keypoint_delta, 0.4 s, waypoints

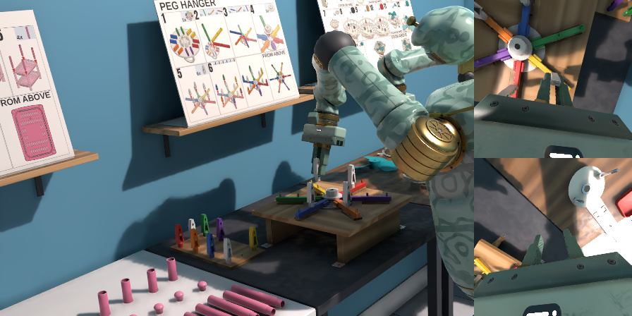R 433 419 1778, 0 100 1, 97 0 24, 40. L 180 453 1593, -23 94 -24, -71 1 71, 11. Base. Camera 610, -2 24 97, 100 9 0

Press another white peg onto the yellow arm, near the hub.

R500500500 L502510501506498490491499506 B500500500
